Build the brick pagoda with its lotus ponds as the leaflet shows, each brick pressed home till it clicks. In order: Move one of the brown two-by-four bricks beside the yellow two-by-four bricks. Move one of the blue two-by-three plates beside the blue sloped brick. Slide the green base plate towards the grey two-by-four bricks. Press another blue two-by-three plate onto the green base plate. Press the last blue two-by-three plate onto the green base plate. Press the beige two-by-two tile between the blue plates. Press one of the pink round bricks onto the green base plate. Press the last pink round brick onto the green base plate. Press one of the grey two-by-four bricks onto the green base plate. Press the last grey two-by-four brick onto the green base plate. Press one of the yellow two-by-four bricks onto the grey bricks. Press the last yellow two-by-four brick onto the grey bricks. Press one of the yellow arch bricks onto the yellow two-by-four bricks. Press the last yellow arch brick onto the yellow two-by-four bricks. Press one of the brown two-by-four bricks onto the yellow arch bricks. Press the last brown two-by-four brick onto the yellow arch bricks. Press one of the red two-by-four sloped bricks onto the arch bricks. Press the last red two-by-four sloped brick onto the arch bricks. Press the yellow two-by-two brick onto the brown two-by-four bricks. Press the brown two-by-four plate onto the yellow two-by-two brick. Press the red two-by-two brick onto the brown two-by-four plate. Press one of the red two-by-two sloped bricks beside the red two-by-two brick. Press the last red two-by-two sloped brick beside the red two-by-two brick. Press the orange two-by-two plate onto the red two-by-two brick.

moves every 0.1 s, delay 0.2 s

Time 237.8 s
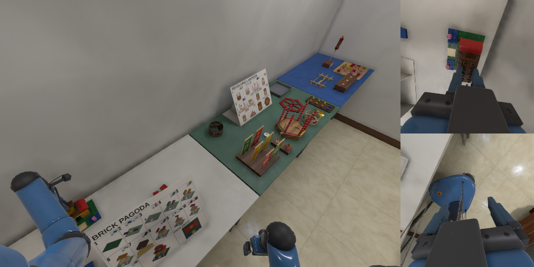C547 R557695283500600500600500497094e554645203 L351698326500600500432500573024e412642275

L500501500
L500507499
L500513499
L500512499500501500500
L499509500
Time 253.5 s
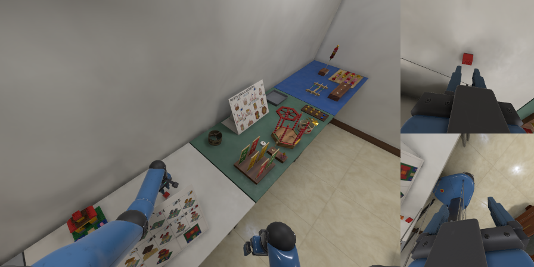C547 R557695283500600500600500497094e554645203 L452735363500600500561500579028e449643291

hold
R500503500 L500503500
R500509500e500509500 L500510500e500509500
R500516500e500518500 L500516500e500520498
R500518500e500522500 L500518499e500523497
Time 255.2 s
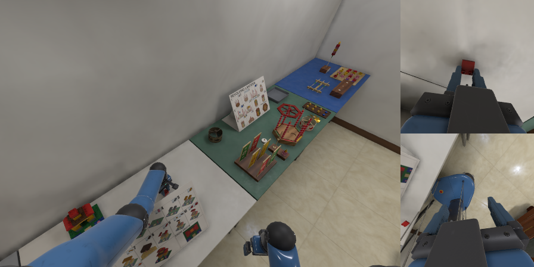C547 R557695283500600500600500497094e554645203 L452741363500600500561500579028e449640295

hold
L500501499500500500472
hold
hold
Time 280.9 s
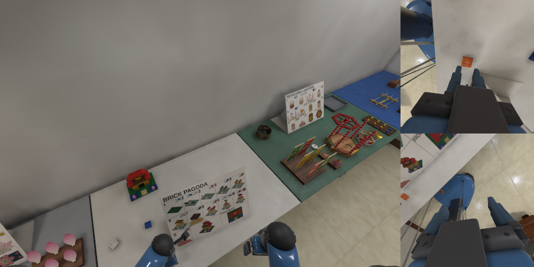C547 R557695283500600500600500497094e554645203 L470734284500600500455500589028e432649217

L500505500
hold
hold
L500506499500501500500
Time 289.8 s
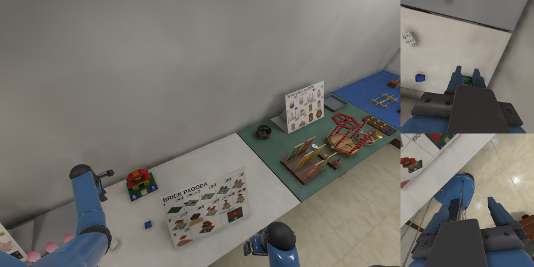C547 R557695283500600500600500497094e554645203 L380716345500600500452500588028e424644280

hold
hold
hold
hold
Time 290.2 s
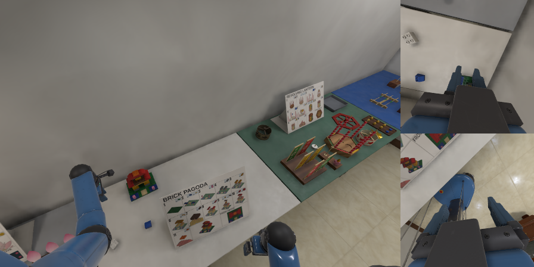C547 R557695283500600500600500497094e554645203 L380716345500600500452500588028e424644280

done
